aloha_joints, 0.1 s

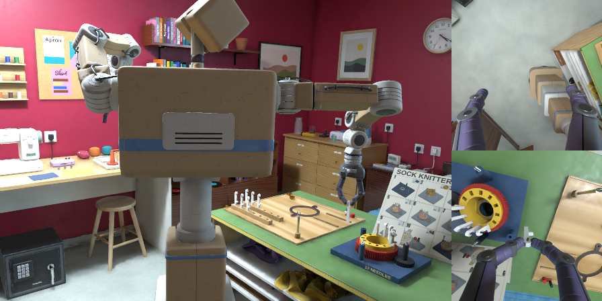R joints 81 109 -105 112 -66 -6 51, 141 -574 948, 1 0 -100, 75 66 0, 7, tips 0 -11 145, 0 13 146. L joints 129 20 -125 72 -84 40 -137, 453 279 1206, 0 0 -100, 0 -100 0, 126, tips 0 75 146, 0 -74 147. Torso joints 617. Base. Camera -1109 48 1380, 97 -12 -19, -12 -99 2
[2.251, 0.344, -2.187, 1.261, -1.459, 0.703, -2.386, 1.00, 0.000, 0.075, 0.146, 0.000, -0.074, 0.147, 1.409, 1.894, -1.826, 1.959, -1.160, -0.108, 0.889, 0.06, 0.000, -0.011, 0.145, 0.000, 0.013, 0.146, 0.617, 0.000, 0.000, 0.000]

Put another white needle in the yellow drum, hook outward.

[2.247, 0.345, -2.186, 1.263, -1.456, 0.699, -2.383, 1.00, 0.000, 0.075, 0.146, 0.000, -0.074, 0.147, 1.434, 2.024, -1.859, 1.863, -1.149, -0.062, 1.114, 0.00, 0.000, 0.000, 0.140, 0.000, -0.005, 0.138, 0.619, 0.000, 0.000, 0.000]
